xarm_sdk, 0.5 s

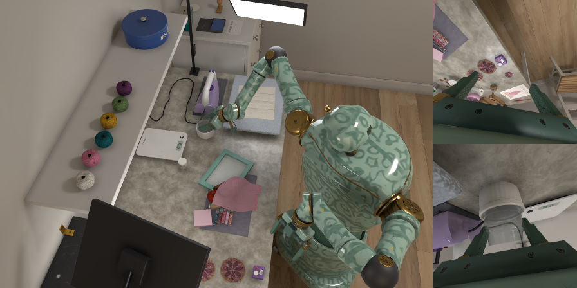R 297 -664 74, 44 -62 -65, 81 58 0, 70. L 427 62 199, 42 1 -91, -1 100 0, 110. Camera 911 405 1493, -33 -52 -79, -83 56 -2
right.set_servo_cartesian([296.9, -664.5, 73.7, 179.9, 49.4, 125.6])
right.set_gripper_position(540)
left.set_servo_cartesian([426.9, 61.6, 199.2, 179.7, 24.6, -179.8])
left.set_gripper_position(850)

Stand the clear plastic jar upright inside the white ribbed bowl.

right.set_servo_cartesian([296.0, -664.2, 72.1, 179.6, 49.4, 125.4])
right.set_gripper_position(849)
left.set_servo_cartesian([427.0, 61.8, 199.1, 179.7, 24.6, -179.8])
